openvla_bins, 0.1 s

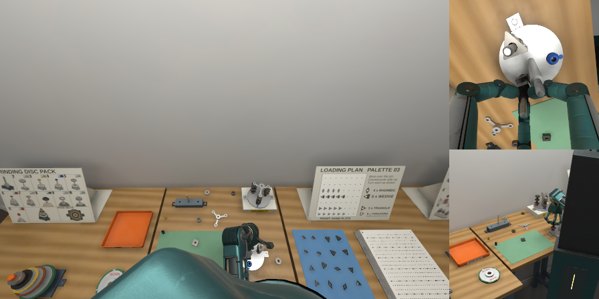R 88 418 733, 0 70 72, -80 43 -42, 15, tips 0 -18 135, 13 8 136, -13 7 136. Base. Head 50 46. Camera 1729, 0 -69 -72

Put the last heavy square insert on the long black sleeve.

127 123 123 128 128 128 67 128 124 129 132 130 128 124 130 128 128 128 128 128 128
